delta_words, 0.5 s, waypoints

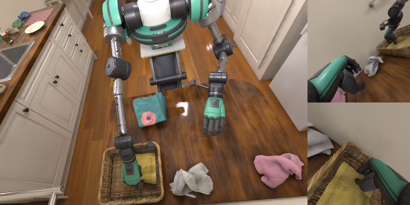R -214 734 90, -1 100 -1, 3 -1 -100, 5, tips 13 41 122, 20 61 125, 4 62 125, -13 57 122, -28 56 109. L 100 632 259, -15 87 -47, 24 49 84, 36, tips 15 -21 124, 21 -72 126, 4 -72 126, -13 -73 122, -28 -75 110. Base. Camera 1556, -17 82 55, 98 20 0

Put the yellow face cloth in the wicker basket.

R left 1 near 4 tipnear 3 close 5t502496501i500499499m501499500r500505500l500507500 L right 0t500500500i500501500m500501500r500501500l500500500
